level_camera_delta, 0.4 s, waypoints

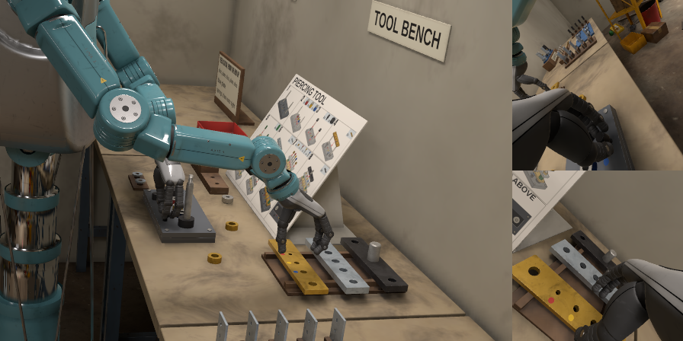R 167 629 1483, 0 100 0, 95 0 30, 57, tips 15 11 125, 24 83 125, 6 83 125. L -124 651 1654, 0 100 0, -53 0 85, 16, tips 15 -30 124, 24 -60 125, 6 -63 125. Base. Camera 1520, 4 31 95, 99 -12 0

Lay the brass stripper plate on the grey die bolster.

R500500500500500500501t500499500i500500500m500500500 L499482503500500500501t500500500i500498500m500500500 B500500500
